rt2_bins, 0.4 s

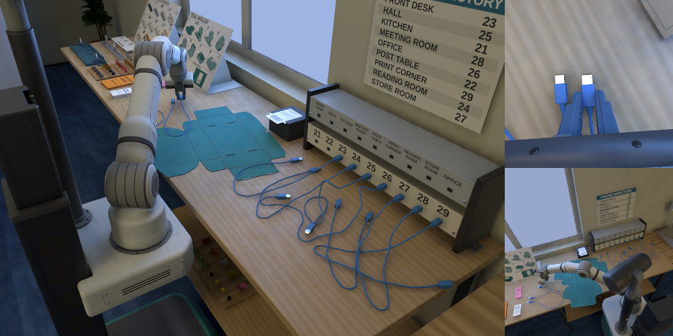R 487 673 34, 18 39 -90, 91 -42 0, 14. Base. Camera -147 -878 745, 45 71 -55, 84 -54 0

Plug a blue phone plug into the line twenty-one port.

0 126 85 160 128 128 106 255 128 128 128
